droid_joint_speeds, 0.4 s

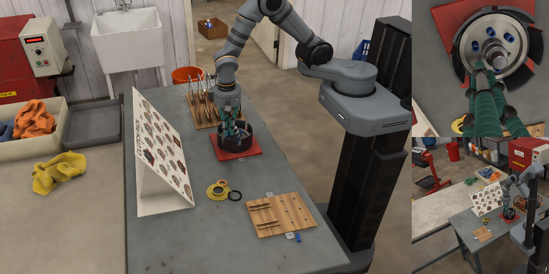R joints 44 -48 35 115 -9 34 56, 510 -80 964, -1 0 -100, -87 -49 0, 11. Torso joints 855. Base. Camera 771 960 1753, -13 -79 -60, -98 21 -6

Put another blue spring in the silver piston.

[0.01, -0.01, 0.11, 0.01, 0.04, -0.15, 0.04, 0.94, 0.000, 0.000, 0.000, 0.000]
